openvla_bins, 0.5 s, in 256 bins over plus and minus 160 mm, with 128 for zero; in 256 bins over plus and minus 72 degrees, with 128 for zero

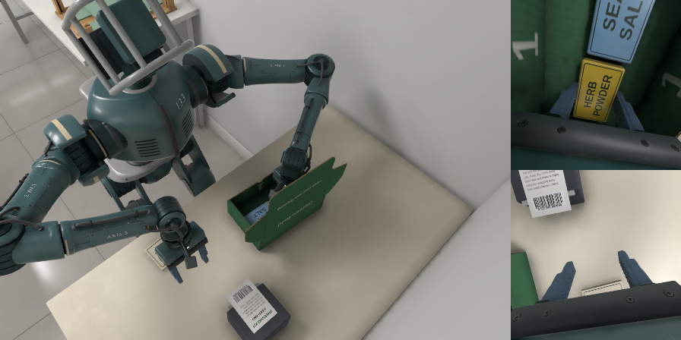R -159 244 941, 12 72 68, -74 52 -42, 69. L 102 92 1192, -2 57 82, -61 -66 44, 55. Base. Camera 1046, 3 -57 -82

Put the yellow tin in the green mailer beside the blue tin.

122 130 127 128 128 128 161 128 125 123 128 128 128 160 128 128 128
